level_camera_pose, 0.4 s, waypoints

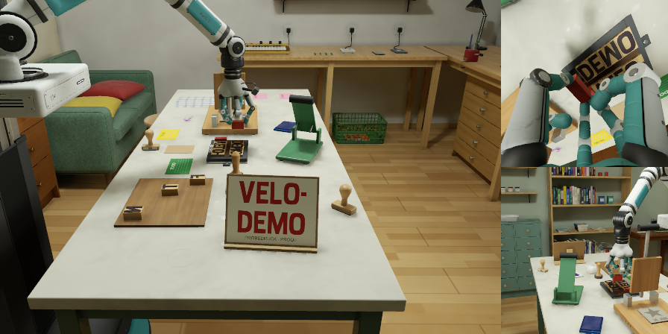R -62 452 1434, 0 100 -1, -100 0 4, 32, tips 0 -42 147, 25 -8 109, 8 13 147, -8 12 147, -25 -8 108. Base. Camera 558, 0 40 91, 100 0 0
R485613609500600499400500504032t500500500i500500500m500500500r500500500l500500500 B500500500

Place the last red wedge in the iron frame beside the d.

R485622612500600500400500501017t500513497i500501500m497492496r503491495
